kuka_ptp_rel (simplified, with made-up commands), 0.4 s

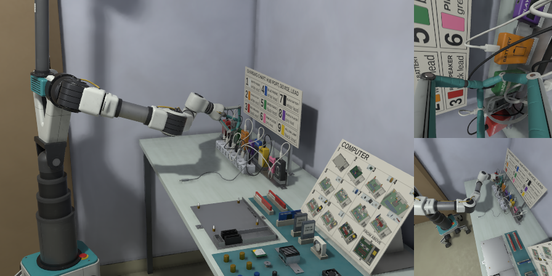R joints 74 29 -85 77 10 -61 -69, 909 -183 120, 86 -19 -47, -31 52 -79, 4, tips 0 -4 168, 7 2 166, -13 1 168. Torso joints 294. Base. Camera -624 -1906 796, 58 76 -31, 80 -60 1

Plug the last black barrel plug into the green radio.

PTP_REL {A1 -0.23, A2 -0.06, A3 -0.02, A4 0.12, A5 -0.27, A6 -0.13, A7 0.23}
GRIP(0.0)
